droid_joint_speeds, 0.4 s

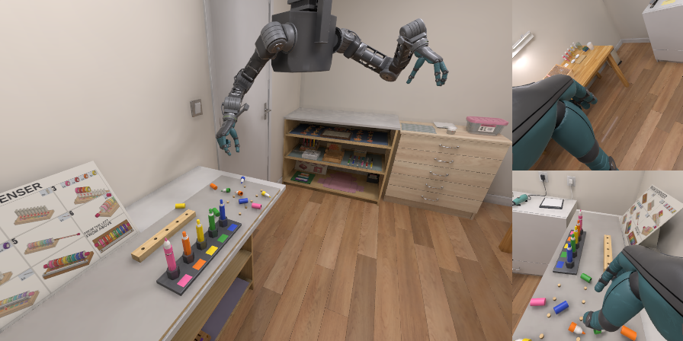R joints -54 -1 46 125 28 -40 50, 173 -564 214, 41 12 -91, 27 -96 0, 21, tips 15 22 125, 15 71 125, 6 44 74, -10 40 66. L joints 50 39 -42 118 38 -97 49, 543 168 477, 0 0 -100, -100 0 0, 96, tips 15 12 123, 21 -106 124, 4 -106 125, -13 -107 122. Torso joints 728. Base. Camera 1009 -1004 570, -75 50 -43, 56 83 -1

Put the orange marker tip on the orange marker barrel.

[0.28, 0.02, -0.20, -0.62, -0.13, 0.41, -0.15, 0.78, 0.000, 0.000, 0.000, 0.000, 0.000, 0.000, 0.000, 0.000, 0.000, 0.000, 0.000, 0.000, 0.00, 0.00, 0.00, 0.00, 0.00, 0.00, 0.00, 0.00, 0.000, 0.000, 0.000, 0.000, 0.000, 0.000, 0.000, 0.000, 0.000, 0.000, 0.000, 0.000, 0.000, 0.000, 0.000, 0.000]
